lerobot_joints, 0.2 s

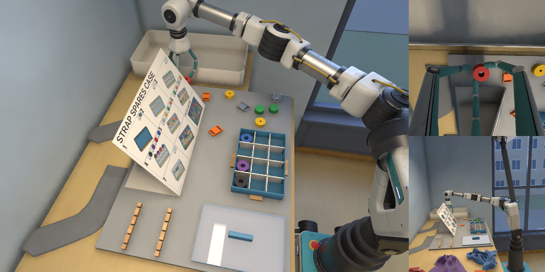R joints 107 42 -80 26 -101 99 14, 739 -505 78, 0 0 -100, -87 50 0, 39, tips 0 -23 198, 25 11 199, -25 11 199. Torso joints 202. Base. Camera 464 353 816, 14 -60 -79, -98 -18 -3
{"j1.pos": 106.6, "j2.pos": 41.6, "j3.pos": -80.0, "j4.pos": 25.9, "j5.pos": -101.0, "j6.pos": 98.9, "j7.pos": 13.6, "grip.pos": 22, "thumb_x.pos": 0.0, "thumb_y.pos": -23.2, "thumb_z.pos": 198.1, "index_x.pos": 25.4, "index_y.pos": 11.0, "index_z.pos": 198.6, "middle_x.pos": -24.7, "middle_y.pos": 10.6, "middle_z.pos": 198.8, "t1.pos": 202.4, "forward.pos": 0.0, "left.pos": 0.0, "turn_left.pos": 0.0}

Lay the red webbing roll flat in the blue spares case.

{"j1.pos": 108.4, "j2.pos": 45.5, "j3.pos": -80.0, "j4.pos": 32.1, "j5.pos": -100.7, "j6.pos": 101.9, "j7.pos": 15.7, "grip.pos": 14, "thumb_x.pos": 0.0, "thumb_y.pos": -23.0, "thumb_z.pos": 198.1, "index_x.pos": 17.7, "index_y.pos": 10.0, "index_z.pos": 197.3, "middle_x.pos": -17.3, "middle_y.pos": 9.8, "middle_z.pos": 197.5, "t1.pos": 202.4, "forward.pos": 0.0, "left.pos": -0.1, "turn_left.pos": 0.0}
